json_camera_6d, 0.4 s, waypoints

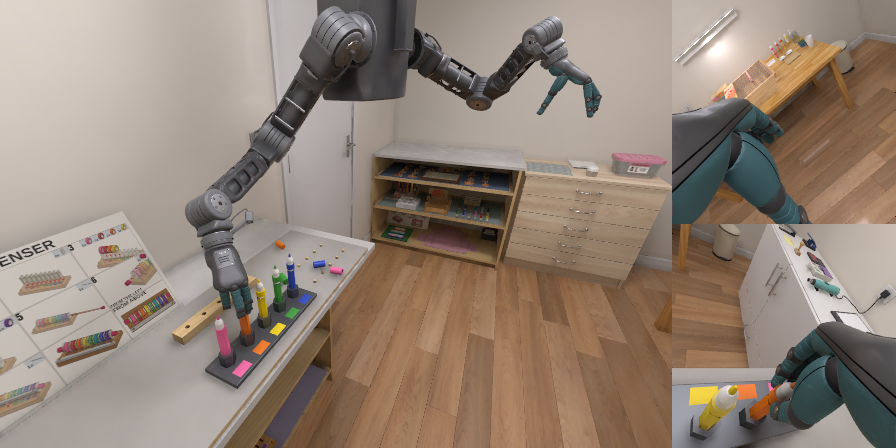R -205 180 658, 3 90 44, 47 38 -80, 13, tips 13 31 124, 24 59 126, 6 60 125, -10 40 63. L 655 -321 866, 1 90 43, -81 -24 53, 96, tips 15 12 123, 21 -106 124, 4 -106 125, -13 -107 122. Base. Camera 570, -1 -90 -43
{"right": {"position": [-0.205, 0.180, 0.658], "rotation": [0.881, -0.228, 0.415, 0.473, 0.376, -0.797], "gripper": 0.013, "thumb": [0.013, 0.031, 0.124], "index": [0.024, 0.059, 0.126], "middle": [0.006, 0.060, 0.125], "ring": [-0.010, 0.040, 0.063]}, "left": {"position": [0.655, -0.321, 0.866], "rotation": [-0.583, 0.358, -0.729, -0.812, -0.243, 0.530], "gripper": 0.096, "thumb": [0.015, 0.012, 0.123], "index": [0.021, -0.106, 0.124], "middle": [0.004, -0.106, 0.125], "ring": [-0.013, -0.107, 0.122]}, "base": [0.000, 0.000, 0.000]}

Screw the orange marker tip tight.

{"right": {"position": [-0.204, 0.180, 0.656], "rotation": [0.962, 0.091, -0.257, -0.271, 0.424, -0.864], "gripper": 0.000, "thumb": [0.016, 0.046, 0.120], "index": [0.022, 0.051, 0.123], "middle": [0.006, 0.054, 0.122], "ring": [-0.010, 0.040, 0.058]}, "left": {"position": [0.656, -0.322, 0.865], "rotation": [-0.583, 0.358, -0.730, -0.813, -0.243, 0.530], "gripper": 0.096, "thumb": [0.015, 0.012, 0.123], "index": [0.021, -0.106, 0.124], "middle": [0.004, -0.106, 0.125], "ring": [-0.013, -0.107, 0.122]}, "base": [0.000, 0.000, 0.000]}
